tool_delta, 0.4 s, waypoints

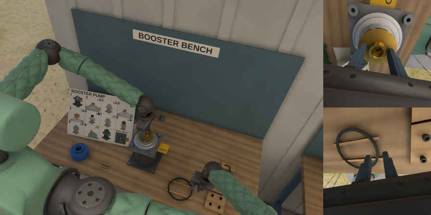R 223 1192 628, -24 97 9, 91 26 -33, 24. L -44 1024 853, 0 100 0, -42 0 -91, 47. Base. Camera 1997, 3 70 71, 100 -4 0

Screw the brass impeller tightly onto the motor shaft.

R500500500 L501500500500500399500 B500500500
